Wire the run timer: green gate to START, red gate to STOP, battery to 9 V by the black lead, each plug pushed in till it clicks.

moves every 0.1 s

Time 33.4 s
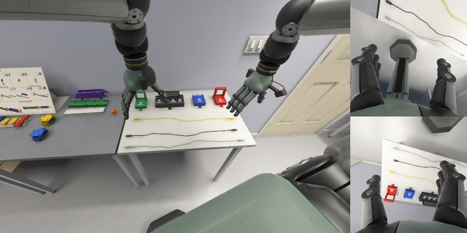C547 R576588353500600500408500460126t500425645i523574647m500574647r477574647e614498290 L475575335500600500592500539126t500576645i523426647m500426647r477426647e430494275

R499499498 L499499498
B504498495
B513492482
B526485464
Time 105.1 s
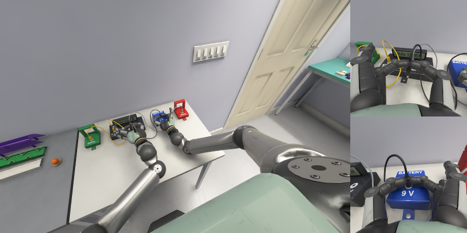C547 R477656400452511587588503548005t500486628i523583643m500508631r477582643e572607324 L436635364442514580581509558000t500511630i523422645m500495632r477412640e439632245

Rt500491502i500518489m500512499r500520488
Rt500490502i500516489m500513500r500517489
Rt500491502m500512501r500511491 L500499499
R502497494t500496499i500507494m500506500r500506495e502497502 L501500504
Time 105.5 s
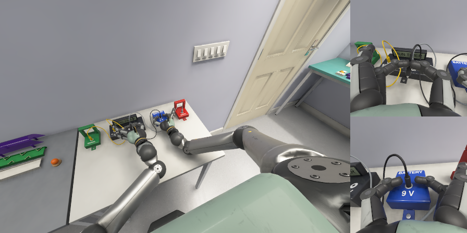C547 R477656400452511587588504548026t500478630i523600631m500521631r477601631e572607323 L436635364442514580581509558000t500511630i523422645m500495632r477412640e440632245

R506495488t500500499r500504496e507496501 L503500511e511498507
R510492483m500501500r500505495e512497499 L505502520
R513489479e518495498 L508503528
R520482476498498498500m500499500r500504496e530485500 L508504532t500488492m500519486e511484531
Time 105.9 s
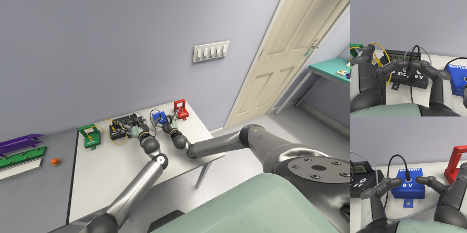C547 R482652392452512587588504548026t500478629i523602629m500522630r477602629e578605323 L439636375441514580581509558000t500511630i523422645m500495632r477412640e445629251

R524475476495496495500 L507505530t500486491m500521484e505480533
R527469477493495494500r500504496 L505505525t500485489m500524481e503481529
R528467477493495494500m500499500r500501499 L503507518t500483487m500526477e504485522
R528467478493495494500m500499500r500499500 L502508510t500481485m500529474e503490514
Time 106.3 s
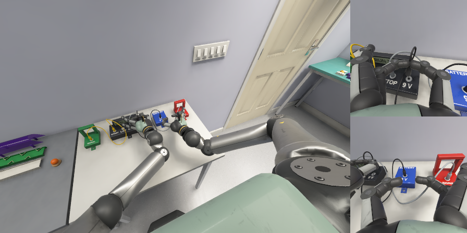C547 R494640382448525582585501553025t500478629i523603629m500521630r477604628e597591322 L441640385441514580581509558000t500511630i523422645m500495632r477412640e447622263

R526468479493495494500 L500507504t500479483m500531471e502494508
R522472482494496495500 L500504501t500482486i500501501m500527476e501497504
R518479486495497496500r500503497 L500501499t500485490i500505502m500523482r500502501
R513484490497497497500r500504496 Lt500489492m500518487
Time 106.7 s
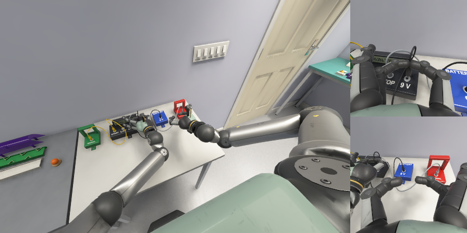C547 R503630376446535577582500557025t500478629i523603629m500520630r477600632e613576318 L441641386442514580581509558000t500511630i523424646m500495632r477413641e447620265

R509488492498498497500r500504496 Lt500489493i500502501m500517488
R504494495 Li500499499r500501501
hold
Li500497499
